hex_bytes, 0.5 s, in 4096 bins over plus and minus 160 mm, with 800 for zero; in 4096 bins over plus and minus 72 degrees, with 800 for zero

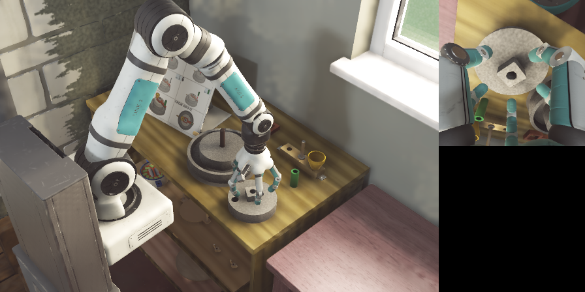R 94 1119 1110, 0 100 0, -18 0 98, 91, tips 0 -57 147, 49 -16 147, 31 42 147, -31 42 147, -49 -16 147. Base. Camera 1199, 0 66 76, 100 0 0

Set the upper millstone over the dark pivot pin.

8017FE93F8028017F1AEB8008E180573284680477B7458048857578048D584A805800800800
